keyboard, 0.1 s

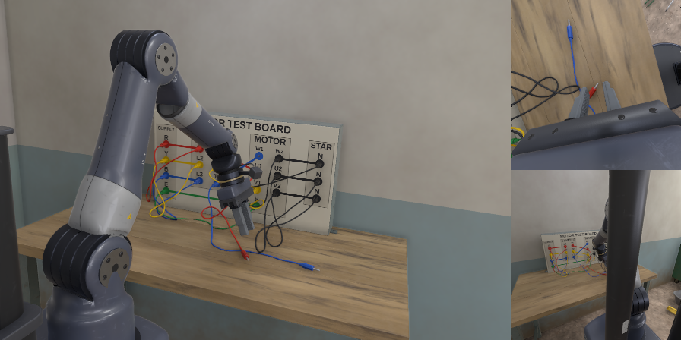R 0 407 982, 34 93 -13, -36 0 -93, 28. Base. Camera 503, 1 25 97, 100 -5 0

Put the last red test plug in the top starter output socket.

> a2 f1 s1 e4
